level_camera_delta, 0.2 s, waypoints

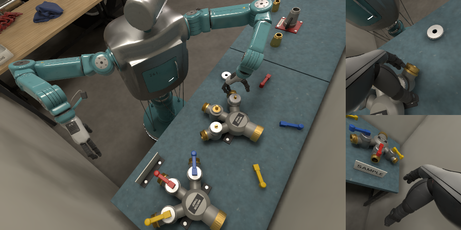R -394 634 262, 0 100 0, 48 0 -88, 96, tips 15 -12 123, 21 106 124, 4 106 125. L 236 765 561, 39 91 -14, 85 -41 -32, 79, tips 15 -2 125, 24 -92 125, 7 -99 125. Base. Camera 878, -11 86 50, 99 12 0

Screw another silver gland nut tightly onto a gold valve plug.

R500502499500500500500t500500500 L472502470500500502497t500501500i500499500m499505500 B500500500
